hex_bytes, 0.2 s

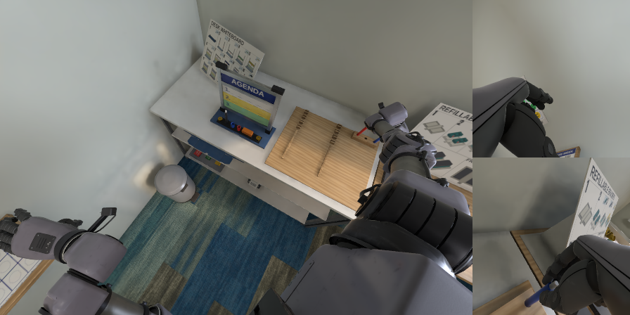R 749 763 460, 6 100 0, 100 -6 -1, 8, tips 15 35 125, 21 58 126, 5 57 126, -11 40 66, -27 38 59. L -475 472 34, -66 71 26, 72 69 -9, 96, tips 15 12 123, 26 -105 124, 5 -106 125, -16 -106 122, -40 -102 103. Base. Camera 869, 0 92 40, 100 0 0

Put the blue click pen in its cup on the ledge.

800800800800800800FFF8248F17907F277F7CE80078E7C18018007D98027FC7E3800800800800800800000800800800800800800800800800800800800800800800800800800
